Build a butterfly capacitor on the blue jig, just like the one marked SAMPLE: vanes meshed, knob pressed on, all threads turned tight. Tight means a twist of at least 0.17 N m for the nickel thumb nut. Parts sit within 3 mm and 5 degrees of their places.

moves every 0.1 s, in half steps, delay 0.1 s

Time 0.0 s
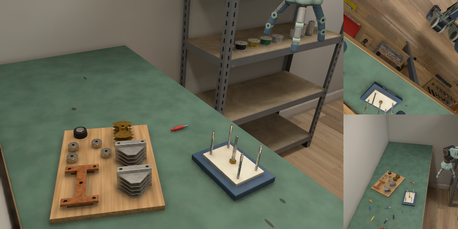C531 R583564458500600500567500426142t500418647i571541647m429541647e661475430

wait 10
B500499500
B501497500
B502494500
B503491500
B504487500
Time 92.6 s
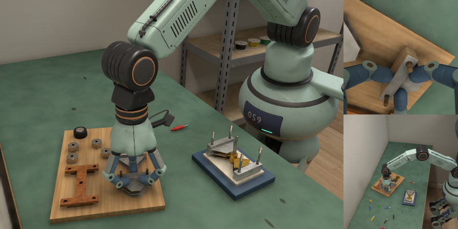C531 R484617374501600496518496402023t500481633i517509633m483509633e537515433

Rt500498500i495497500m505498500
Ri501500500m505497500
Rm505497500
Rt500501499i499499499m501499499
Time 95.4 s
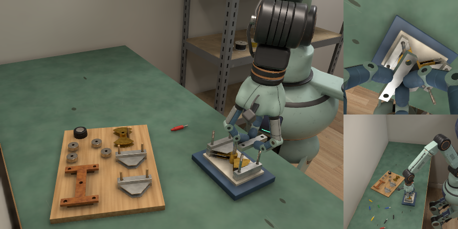C531 R544599385497600504448495585012t500481633i508507631m491507631e569484448

R500510500
hold
hold
hold
R500500500501498504500
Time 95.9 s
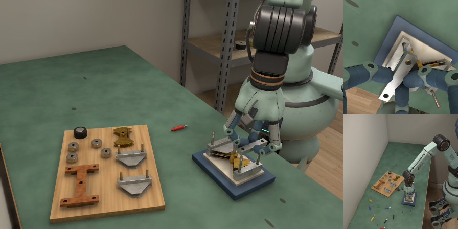C531 R544601385498600504448496585012t500481633i508507631m491507631e569485447

R500500502500498508500
R502500502498498509500
hold
R500504500
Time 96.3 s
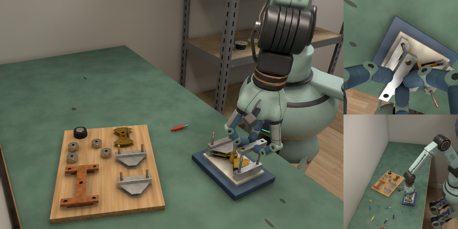C531 R544601385494600503447494585012t500481633i508507631m491507631e570484447

R500510498
R500512500
R500510500
R500510500
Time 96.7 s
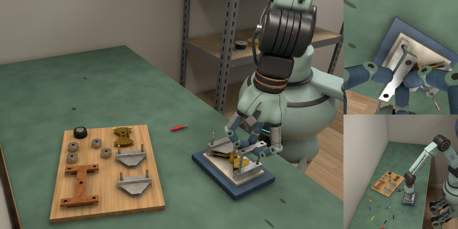C531 R544603385493600503447494585012t500481633i508507631m491507631e570484446

R500512500
R500512500
R500510500
R500510500
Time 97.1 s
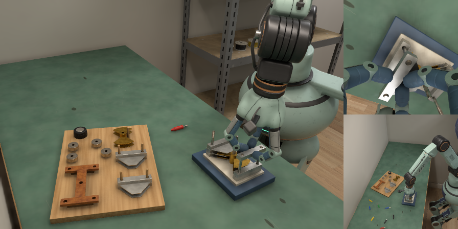C531 R544606385493600503447494585012t500481633i508507631m491507631e569485445

R500512500
R500512500
R500512500
R498510500
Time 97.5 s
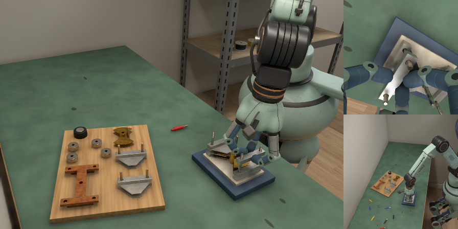C531 R544608385493600503447494585012t500481633i508507631m491507631e569486444

R498510500
R500510500
R500512500
R500512500
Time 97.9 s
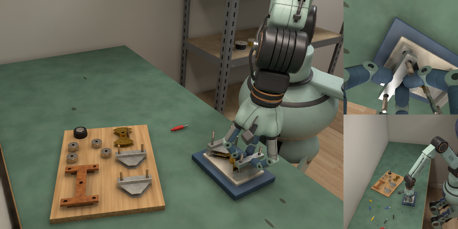C531 R544610385493600503447494585011t500481633i508507631m491507631e568487443

R500512500
R500510500
R500510500
R500510502
